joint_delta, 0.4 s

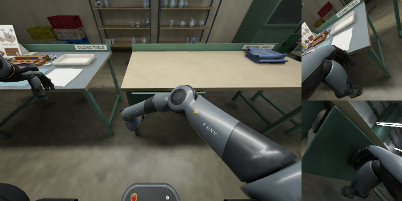R joints 91 0 -118 61 -142 86 -44, 629 32 656, 57 -22 -79, 68 -41 61, 55, tips 17 11 124, 27 82 124, 6 82 124, -16 82 121. L joints 128 125 -118 108 -101 69 -146, 480 470 940, 0 1 -100, -90 -44 -1, 54, tips 17 -11 124, 27 -82 125, 6 -82 125, -16 -82 121. Torso joints 479. Base. Head 0 45. Camera 131 1 1236, 71 0 -71, 0 -100 0

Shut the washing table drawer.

R495497499474495480487502t500500500i500504500m500500500r500500500 L500500500500500500500499t500500500i500500500m500499500r500500501 B500500500
